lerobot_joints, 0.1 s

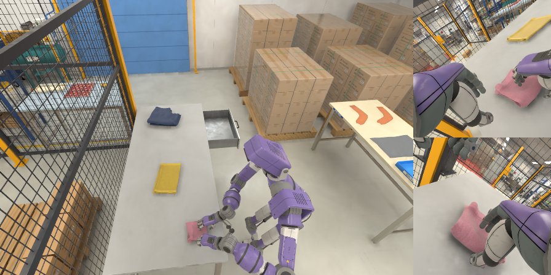R joints 51 5 -63 97 -17 -83 64, 487 78 838, 23 0 -97, 97 0 23, 56, tips 15 11 124, 21 82 125, 4 82 125, -13 83 122. L joints 45 59 -28 118 56 -54 17, 495 209 943, 12 -15 -98, -89 42 -17, 42, tips 15 -18 124, 21 -76 126, 4 -76 126, -13 -76 122. Torso joints 457. Base. Camera 557 722 2262, -8 -73 -68, -99 11 1
{"right_j1.pos": 51.0, "right_j2.pos": 5.0, "right_j3.pos": -62.6, "right_j4.pos": 97.3, "right_j5.pos": -17.4, "right_j6.pos": -82.5, "right_j7.pos": 63.5, "right_grip.pos": 58, "right_thumb_x.pos": 14.5, "right_thumb_y.pos": 11.1, "right_thumb_z.pos": 124.0, "right_index_x.pos": 21.0, "right_index_y.pos": 82.0, "right_index_z.pos": 124.9, "right_middle_x.pos": 3.5, "right_middle_y.pos": 82.5, "right_middle_z.pos": 125.1, "right_ring_x.pos": -13.0, "right_ring_y.pos": 83.0, "right_ring_z.pos": 121.9, "left_j1.pos": 45.0, "left_j2.pos": 59.0, "left_j3.pos": -28.0, "left_j4.pos": 117.7, "left_j5.pos": 55.9, "left_j6.pos": -54.0, "left_j7.pos": 16.5, "left_grip.pos": 44, "left_thumb_x.pos": 14.7, "left_thumb_y.pos": -18.5, "left_thumb_z.pos": 124.5, "left_index_x.pos": 21.0, "left_index_y.pos": -75.6, "left_index_z.pos": 125.7, "left_middle_x.pos": 4.1, "left_middle_y.pos": -75.5, "left_middle_z.pos": 125.6, "left_ring_x.pos": -12.5, "left_ring_y.pos": -76.0, "left_ring_z.pos": 121.8, "t1.pos": 457.4, "forward.pos": 0.0, "left.pos": 0.0, "turn_left.pos": 0.0}

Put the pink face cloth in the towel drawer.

{"right_j1.pos": 51.0, "right_j2.pos": 5.2, "right_j3.pos": -63.1, "right_j4.pos": 96.4, "right_j5.pos": -17.5, "right_j6.pos": -81.7, "right_j7.pos": 64.3, "right_grip.pos": 59, "right_thumb_x.pos": 14.6, "right_thumb_y.pos": 10.9, "right_thumb_z.pos": 124.0, "right_index_x.pos": 20.9, "right_index_y.pos": 81.3, "right_index_z.pos": 124.9, "right_middle_x.pos": 3.6, "right_middle_y.pos": 81.8, "right_middle_z.pos": 125.1, "right_ring_x.pos": -12.9, "right_ring_y.pos": 82.4, "right_ring_z.pos": 121.9, "left_j1.pos": 45.1, "left_j2.pos": 59.0, "left_j3.pos": -28.0, "left_j4.pos": 117.7, "left_j5.pos": 55.9, "left_j6.pos": -54.0, "left_j7.pos": 16.5, "left_grip.pos": 44, "left_thumb_x.pos": 14.8, "left_thumb_y.pos": -18.2, "left_thumb_z.pos": 124.5, "left_index_x.pos": 21.0, "left_index_y.pos": -75.6, "left_index_z.pos": 125.7, "left_middle_x.pos": 4.1, "left_middle_y.pos": -75.6, "left_middle_z.pos": 125.6, "left_ring_x.pos": -12.5, "left_ring_y.pos": -75.5, "left_ring_z.pos": 121.7, "t1.pos": 457.3, "forward.pos": 0.0, "left.pos": 0.0, "turn_left.pos": 0.0}
